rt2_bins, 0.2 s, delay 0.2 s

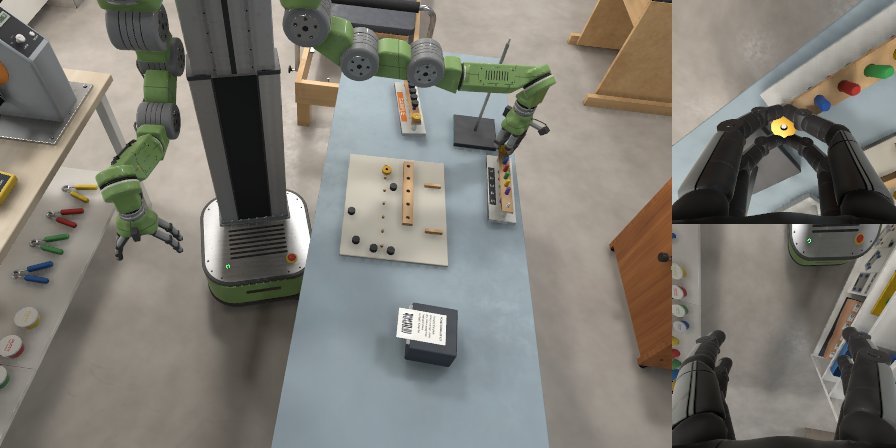R 423 -262 62, 0 0 -100, 0 100 0, 126, tips 18 -74 147, 18 74 147, -18 74 147, -18 -74 147. L 231 796 78, 0 0 -100, 59 -81 0, 0, tips 20 5 145, 18 -7 146, -18 -7 145, -18 8 145. Base. Camera 1169 34 1143, -56 15 -82, 18 98 5

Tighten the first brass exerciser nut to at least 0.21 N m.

0 128 128 128 128 128 128 0 128 128 128 128 128 128 128 128 128 128 128 128 128 128 129 128 128 211 209 128 127 128 128 128 128 128 127 128 128 127 128 128 128 128
